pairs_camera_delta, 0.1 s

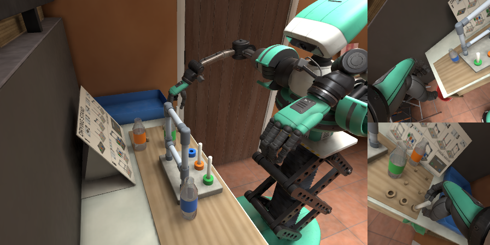R -33 -77 1151, 0 86 51, -94 17 -30, 26, tips 15 26 124, 24 68 125, 6 67 125, -10 40 66, -21 39 60. L 226 62 529, -1 86 51, 94 -17 30, 60, tips 15 -9 124, 21 -84 126, 4 -84 126, -13 -85 122, -27 -87 109. Camera 639, 1 -86 -51

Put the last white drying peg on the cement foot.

R: position x=+0 y=+4 z=+2 rotation rx=+0.0 ry=+0.0 rz=+0.1 grip=-7 thumb thumb_x=+0 thumb_y=+4 thumb_z=+0 index index_x=+0 index_y=-4 index_z=+0 middle middle_x=+0 middle_y=-5 middle_z=+0 ring ring_x=+0 ring_y=+0 ring_z=+0 little little_x=+0 little_y=+0 little_z=+0 | L: position x=+0 y=+0 z=+0 thumb thumb_x=+0 thumb_y=+0 thumb_z=+0 index index_x=+0 index_y=+0 index_z=+0 middle middle_x=+0 middle_y=+0 middle_z=+0 ring ring_x=+0 ring_y=+0 ring_z=+0 little little_x=+0 little_y=+0 little_z=+0
